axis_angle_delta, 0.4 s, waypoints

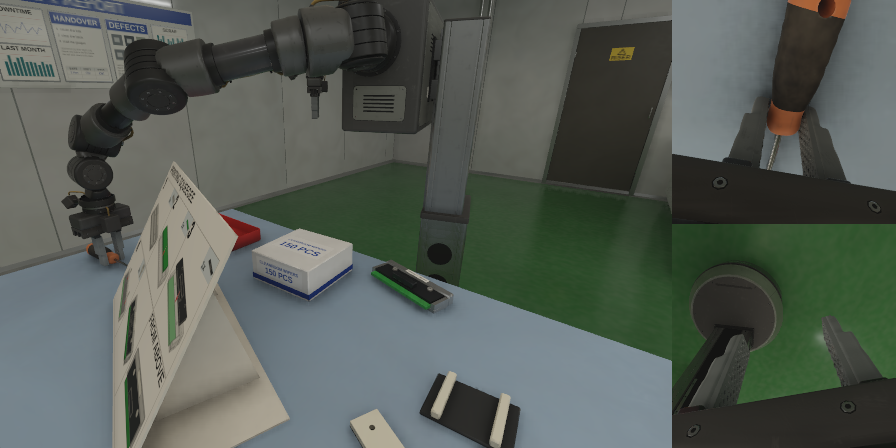R 384 -235 311, 0 0 -100, 34 -94 0, 62. L 614 456 16, 0 0 -100, -15 -99 0, 26. Base. Camera -154 951 392, 34 -87 -36, -93 -36 0

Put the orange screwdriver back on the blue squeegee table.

right position: 0.0 0.0 0.0
left position: 0.0 0.0 0.0; gripper: 6.0
base: 0.0 0.0 0.0
